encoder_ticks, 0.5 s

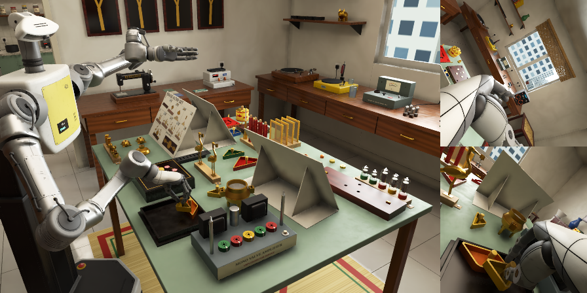R joints 30 41 -67 122 -7 -78 74, 555 -115 86, 26 0 -96, 96 14 26, 8, tips 16 37 134, 25 61 136, 6 62 136, -11 56 132. L joints 54 82 -14 140 -145 89 -7, 567 281 585, 90 -42 8, -43 -88 22, 104, tips 9 10 133, 25 -112 135, 7 -113 135, -11 -113 131. Torso joints 799. Base. Camera 733 -1181 784, -2 91 -41, 100 2 -2
2394,2513,1291,3439,1967,1165,2895,8,16,37,134,25,61,136,6,62,136,-11,56,132,2659,2982,1883,3646,398,3064,1964,104,9,10,133,25,-112,135,7,-113,135,-11,-113,131,799,0,0,2048

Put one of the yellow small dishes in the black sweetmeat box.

2404,2512,1297,3436,2013,1148,2882,0,14,41,133,25,59,135,6,60,135,-11,56,132,2659,2982,1883,3646,398,3064,1964,104,9,10,133,25,-112,135,7,-113,135,-11,-113,131,799,0,0,2048
